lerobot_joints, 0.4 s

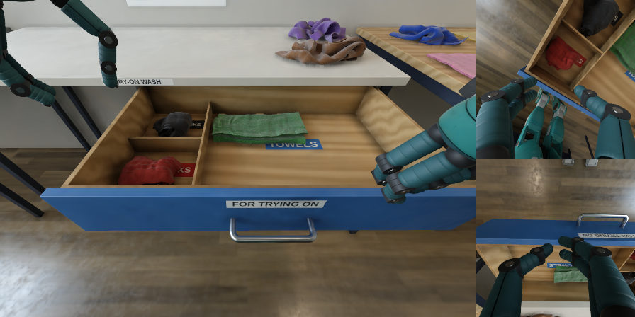R joints 46 63 -53 138 55 -91 -16, 326 -202 855, 21 1 -98, -8 100 -1, 8, tips 0 -12 144, 12 13 145, -12 13 145. L joints 88 66 -83 108 -87 78 2, 439 215 931, 0 0 -100, 52 -85 0, 58, tips 0 38 145, 12 -37 147, -12 -37 146. Torso joints 485. Base. Head 0 46. Camera 189 0 1042, 70 0 -72, 0 -100 0
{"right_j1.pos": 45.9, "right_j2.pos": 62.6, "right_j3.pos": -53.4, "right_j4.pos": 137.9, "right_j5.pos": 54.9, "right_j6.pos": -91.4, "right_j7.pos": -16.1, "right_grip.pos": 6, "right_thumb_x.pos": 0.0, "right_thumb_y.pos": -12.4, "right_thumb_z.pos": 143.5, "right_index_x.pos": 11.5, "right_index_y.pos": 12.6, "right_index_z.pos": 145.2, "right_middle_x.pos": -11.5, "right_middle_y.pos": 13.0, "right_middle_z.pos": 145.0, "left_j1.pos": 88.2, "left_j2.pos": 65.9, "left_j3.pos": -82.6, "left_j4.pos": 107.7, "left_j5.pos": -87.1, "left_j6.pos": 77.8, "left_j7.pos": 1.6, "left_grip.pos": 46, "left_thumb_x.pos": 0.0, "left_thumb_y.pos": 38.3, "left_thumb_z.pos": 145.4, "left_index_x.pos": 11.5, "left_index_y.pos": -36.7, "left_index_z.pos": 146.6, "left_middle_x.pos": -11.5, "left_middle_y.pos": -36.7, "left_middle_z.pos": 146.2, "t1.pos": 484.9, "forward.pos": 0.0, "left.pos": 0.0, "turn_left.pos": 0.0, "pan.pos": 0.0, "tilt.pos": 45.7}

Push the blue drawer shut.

{"right_j1.pos": 33.4, "right_j2.pos": 58.1, "right_j3.pos": -64.7, "right_j4.pos": 142.7, "right_j5.pos": 17.2, "right_j6.pos": -89.6, "right_j7.pos": -6.1, "right_grip.pos": 11, "right_thumb_x.pos": 0.0, "right_thumb_y.pos": -16.4, "right_thumb_z.pos": 145.7, "right_index_x.pos": 11.5, "right_index_y.pos": 14.8, "right_index_z.pos": 146.9, "right_middle_x.pos": -11.5, "right_middle_y.pos": 15.2, "right_middle_z.pos": 146.7, "left_j1.pos": 88.2, "left_j2.pos": 65.9, "left_j3.pos": -82.6, "left_j4.pos": 107.7, "left_j5.pos": -87.1, "left_j6.pos": 77.8, "left_j7.pos": 1.6, "left_grip.pos": 45, "left_thumb_x.pos": 0.0, "left_thumb_y.pos": 38.9, "left_thumb_z.pos": 145.3, "left_index_x.pos": 11.5, "left_index_y.pos": -36.4, "left_index_z.pos": 146.6, "left_middle_x.pos": -11.5, "left_middle_y.pos": -37.0, "left_middle_z.pos": 146.3, "t1.pos": 484.9, "forward.pos": 0.2, "left.pos": -0.1, "turn_left.pos": 0.0, "pan.pos": 0.0, "tilt.pos": 45.7}
